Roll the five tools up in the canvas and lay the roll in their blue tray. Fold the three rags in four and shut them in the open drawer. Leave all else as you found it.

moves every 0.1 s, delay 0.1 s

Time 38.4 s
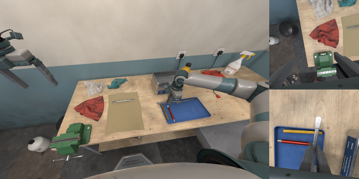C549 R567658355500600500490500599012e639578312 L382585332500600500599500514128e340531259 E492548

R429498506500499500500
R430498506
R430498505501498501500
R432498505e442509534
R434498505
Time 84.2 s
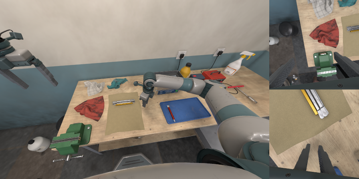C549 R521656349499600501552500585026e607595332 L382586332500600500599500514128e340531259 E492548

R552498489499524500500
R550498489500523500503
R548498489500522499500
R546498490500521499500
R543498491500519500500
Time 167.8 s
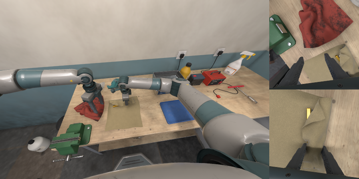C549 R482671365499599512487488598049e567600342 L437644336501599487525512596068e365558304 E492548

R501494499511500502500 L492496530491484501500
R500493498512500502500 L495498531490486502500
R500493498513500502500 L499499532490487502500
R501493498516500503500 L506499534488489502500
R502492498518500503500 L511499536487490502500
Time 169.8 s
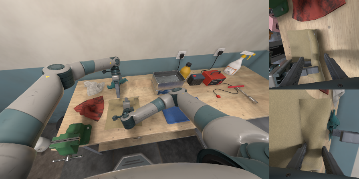C549 R483663361488551585493414550049e568613334 L469650365507586450488550585065e415570331 E492548

hold
hold
R500498499 L500503496
L501508493500500500497
L501514490
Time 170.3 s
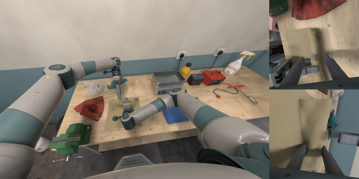C549 R483663361488550586493413549049e568613334 L469651364507587450488550586065e415571331 E492548

L502517489e502508499
L501518488
L502517488500500500495
L502515489
L501513490500500500497
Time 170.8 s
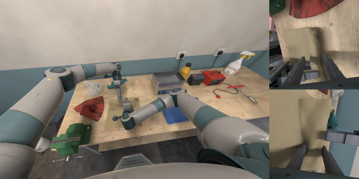C549 R483663361488550586493413549049e568613334 L470659360507586450488550586057e414574330 E492548

L501511491
L501511492500500500496
L502510492
L501509493500500500497
L501507493
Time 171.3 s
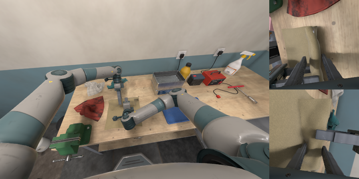C549 R483663361488550586493413549049e568613334 L470664357507586450488551585047e413577329 E492548

L500506495
hold
hold
hold
hold
L500499498501500500494
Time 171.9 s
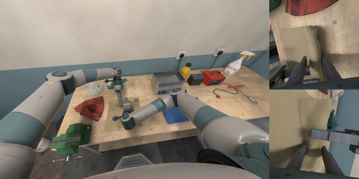C549 R483663361488550586493413549049e568613334 L470666356507586450488551585047e413578329 E492548

hold
hold
hold
hold
L501499499500500500494
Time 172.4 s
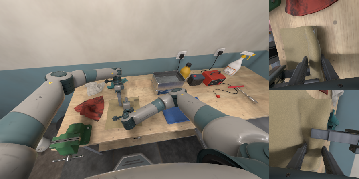C549 R483663361488550586493413549049e568613334 L470666356507587451488550586041e412578329 E492548

hold
hold
L500498498500500500497
hold
hold
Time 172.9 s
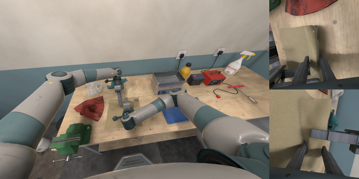C549 R483663361488550586493413549049e568613334 L470666356507587451488550586032e412578329 E492548

hold
L500499499500500500494
hold
hold
hold
L501499498500500500494
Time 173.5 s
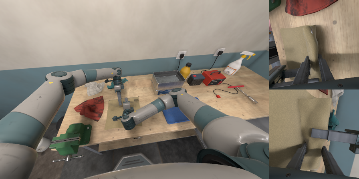C549 R483663361488550586493413549049e568613334 L470666356507586450488550586026e412578329 E492548

hold
L501499498
hold
L500499498500500500494
hold
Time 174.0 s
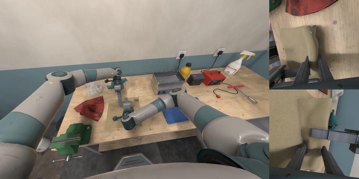C549 R483663361488550586493413549049e568613334 L470666356507586450487550585025e413578329 E492548

hold
hold
hold
hold
hold
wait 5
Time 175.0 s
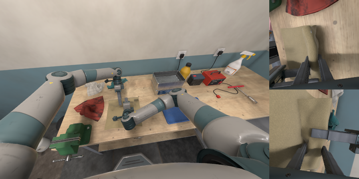C549 R483663361488550586493413549049e568613334 L470666356507586450487551585025e413578329 E492548

hold
hold
hold
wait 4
R500498500501500500510
R500498500501500500509
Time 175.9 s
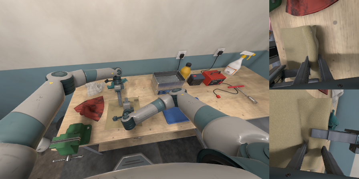C549 R483663361488550586493413549049e568613334 L470666356507586450487551585025e413578329 E492548

hold
hold
hold
hold
R500499498
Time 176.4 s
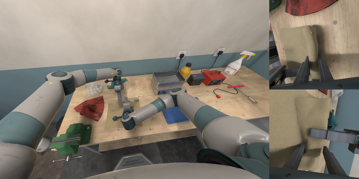C549 R483663362488549586493413549058e568613334 L470666356507586450487551585024e413579329 E492548

hold
R500498495
R501496492
R502494489
R502493486
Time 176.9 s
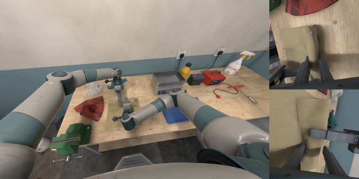C549 R483663361488549586493413549058e568614333 L470666356507586450487551585024e413579329 E492548

R503492485
R502491485
R503490486
R504490488499501500500
R511490490498500500500 L500498499
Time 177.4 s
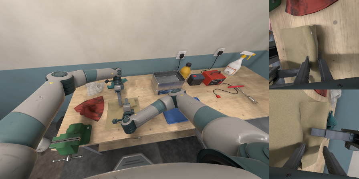C549 R484660356487549586493413549058e567615333 L470666356507586450487551585024e413579329 E492548

R520490492496500499500e517492504 L501499499501500500500
R531489494494500499500e530487505 L501500499
R538488495492500499500e538483504 L501500499
R544488496490501499500e547480502 L500500498501500500500
R546489497488500498500e552476501 L500501498
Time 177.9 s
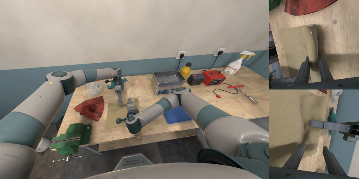C549 R492655352488555583493416554058e575611334 L471667356507587451487550586024e413578329 E492548

R545489498487500498500e552473500 L500502498502500500500
R542489500486500498500 L500502498
R534490500486500498500 L500501498502500500500
R526490501486500497505 L500501498503500500500
R518491502485500497500 L500501498506500501500
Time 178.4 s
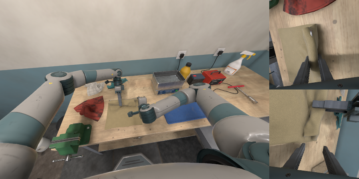C549 R510651352489569571491428569058e596601334 L470668356507588452487548587024e412579329 E492548

R512490504483501497504 L499501497509500501500
R508490505481501497500 L499501497513500502500
R507490507480501497504 L499501497516500502500
R506491508479500497500 L499502496519500503500
R505492509478500497503 L500502497521500503500
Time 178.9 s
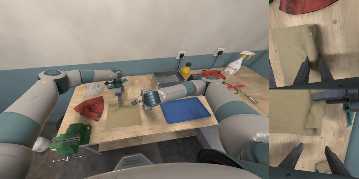C549 R516648354493585552488447584071e603590335 L470669355504594466486535593024e406575328 E492548

R503493510477500497500 L499502497522500503500
R501494511477500497500 L500502497521500502500
R499495510478500497500 L499502497520500502500
R498497509479500497500e488486509 L500502498518500502500e494492499
R498498509480500497500 L499501497517500503500
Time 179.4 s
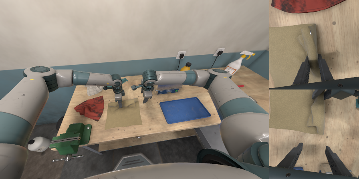C549 R517646359497597522487478597074e604581338 L471669355500600495485505599024e398569326 E492548

R497499510480500497500 L499501497517500503500
R496499511480500497500 L500501497516500502500
R495498511480500497500 L500501496516500502500
R494498510481500497500 L500501496515500502500
R494499508482500497500 L500501496516500503500
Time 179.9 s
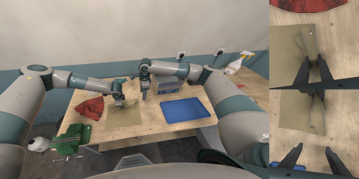C549 R516645363501600493486508599074e596578342 L471669353497598520486480597024e397567326 E492548

R493499506482500498500 L499500496516500503500
R492499503483500498500 L499500496516500503500
R489502499483500498500 L499500497517500503500
R483505495483500497500 L499499497518500503500e510517501
R474509491483500497500e450509507 L500499497520500503500
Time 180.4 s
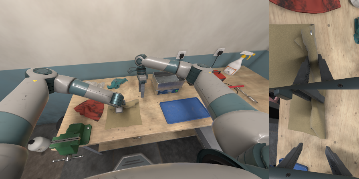C549 R513645366505594466487534593074e584579346 L471668352494590542487457589024e398572325 E492548

R467512489483500497500e442503508 L500498497520500503500
R462515488485500497500e439504505 L500497497520500503500
R461515488486500497500e437508501 L500497497519499503500e518521501
R465514488488500498500e442512497 L501497496517499502500e529505508
R472512489490500499500 L501497497514500502500e539487515
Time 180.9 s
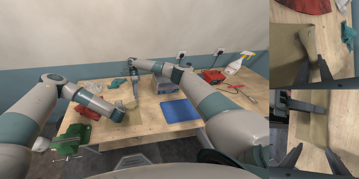C549 R501650362508583444489556582074e562581348 L471668351490574567490433573024e404581326 E492548

R483507493 L501497498509500501500e534479515
R492504496
R498500498500500500500
hold
hold
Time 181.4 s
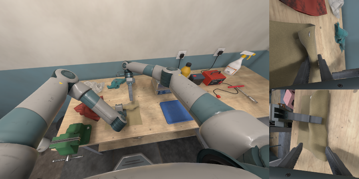C549 R493654360509577437489564576074e550585347 L471667350489565575491424564024e415577330 E492548

R500499498
hold
R499500498500500500508
R496501497502500500500
R492502496503500500506
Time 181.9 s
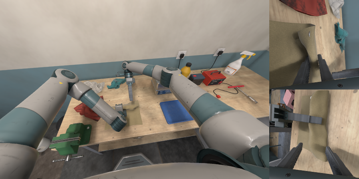C549 R493654360509577437489564577075e550585347 L471667350489565575490424564024e416577330 E492548

R489502494505500501500
R488503494505500501506
R488504493506500501500
R488505493506500501506
R489505493506500501500
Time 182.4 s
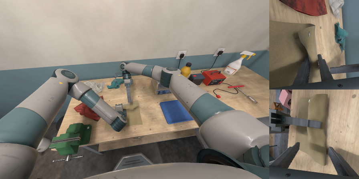C549 R489656358509581442489559580094e550585347 L471667351489565575490424564024e416577330 E492548

R492506493505500501500
R495508491505500501500
R497511490504500501500
R499514489504500501500
R499515489503501501500
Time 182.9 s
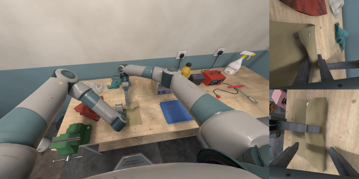C549 R485659355508585448488552584100e552586347 L471667351489565575490424564024e416577330 E492548

R500514489
R500511490502500500494
R501507492
R501504494501500500494
R501503495
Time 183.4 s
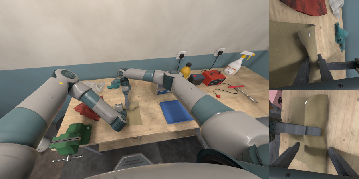C549 R485665352507587451488549586094e554590346 L471667351489565575490424564024e415577330 E492548

R501502496500500500494
R501502496
R500501497500500500494
R500501497
R500501497
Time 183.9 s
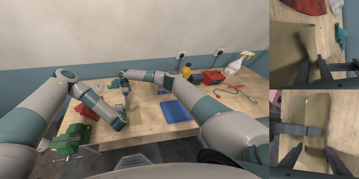C549 R485666350507587451488549586076e555591345 L471667351489565575490424564024e416577330 E492548

hold
hold
hold
R501499498500500500494
hold
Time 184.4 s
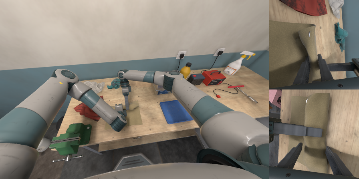C549 R485666350507587451488549586076e555591345 L471667351489565575490424564024e416577330 E492548

R501499498500500500497
hold
hold
hold
hold
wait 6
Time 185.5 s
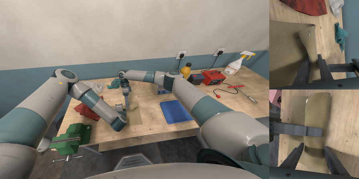C549 R485666350507587451488549586067e555591345 L471667351489565575490424564024e415577330 E492548

R500500499500500500494
hold
hold
hold
R501500498500500500497
hold
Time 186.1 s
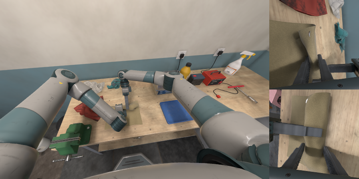C549 R485667350507587451488549586061e555591345 L471667351489565576490424564024e415577330 E492548

R501501499500500500496
R500501499
R500502499500500500496
hold
R500502499
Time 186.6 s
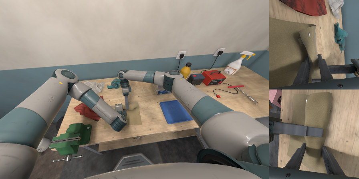C549 R485667350507587451488549586052e555591345 L471667351489564576490423563024e415577330 E492548

R500502500500501500494
hold
R500502499500501500494
hold
R500503499500500500494
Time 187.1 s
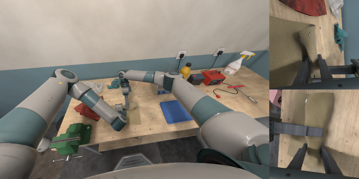C549 R485667350507587451488550586046e555591345 L471667351489564576490423563024e415577330 E492548

hold
R500503499501500500494
hold
R501505498501501499494
R500499499500500500500 L500499500500500500500
